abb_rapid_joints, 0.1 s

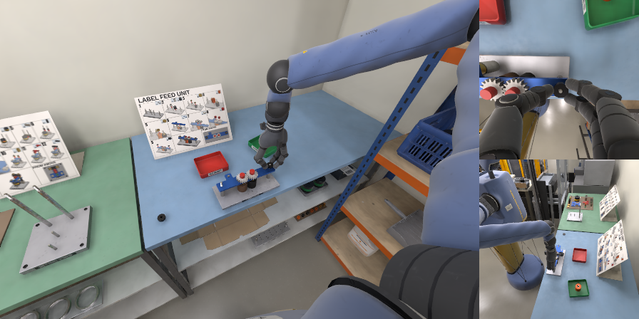R joints 121 51 -131 123 -67 7 -118, 628 -327 106, 0 0 -100, 8 -100 0, 19, tips 0 -21 176, 15 21 178, -15 21 178. Torso joints 704. Base. Camera 134 -33 674, 68 -22 -70, -32 -95 0
MoveAbsJ [120.7,50.6,-130.9,123.0,-66.8,7.2,-117.8], vmax, fine, tool0;
g_MoveTo 19.4;
Set_thumb [0.0,-21.3,176.2];
Set_index [15.2,20.5,177.8];
Set_middle [-15.2,20.6,178.1];
Set_torso [704.1];
Set_base [0.0,0.0,0.0];

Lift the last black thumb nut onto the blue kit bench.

MoveAbsJ [121.0,50.7,-131.0,123.1,-66.7,7.3,-131.2], vmax, fine, tool0;
g_MoveTo 4.6;
Set_thumb [0.0,-15.2,174.2];
Set_index [15.2,15.7,176.5];
Set_middle [-15.2,15.3,176.6];
